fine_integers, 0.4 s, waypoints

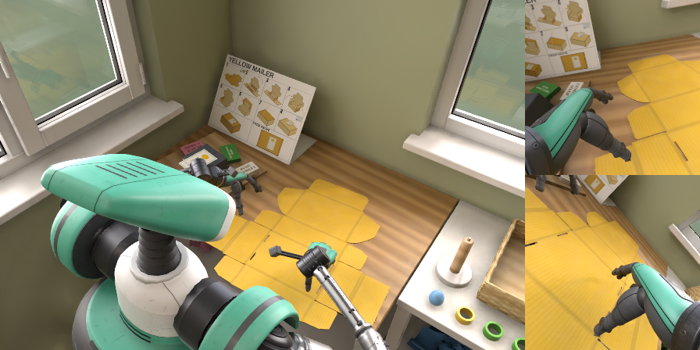R 449 -81 846, 5 2 -100, 94 34 5, 96, tips 15 -12 123, 24 106 124, 6 106 126, -10 40 67, -21 39 60. L 544 236 851, 8 -46 -88, -98 -19 1, 96, tips 15 12 123, 24 -106 124, 7 -106 125, -10 -40 66, -21 -39 60. Base. Camera -213 -441 1886, 57 47 -67, 63 -78 -1
44939,-8111,84570,17859,25445,642,9600,1506,-1228,12299,2401,10556,12429,638,10590,12578,-956,4028,6660,-2091,3910,5984,54364,23612,85149,21471,-17588,5285,9600,1514,1228,12300,2420,-10611,12408,655,-10617,12493,-1002,-4024,6597,-2104,-3941,5967,0,0,0

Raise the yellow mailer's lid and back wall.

41376,-590,83314,16896,25573,1745,9600,1492,-1200,12307,2404,10541,12434,590,10548,12568,-960,4038,6641,-2101,3897,6037,64010,25266,84503,18925,-15063,10367,9600,1510,1205,12307,2422,-10602,12412,658,-10634,12490,-1006,-4024,6580,-2069,-3938,5973,20,-5,1
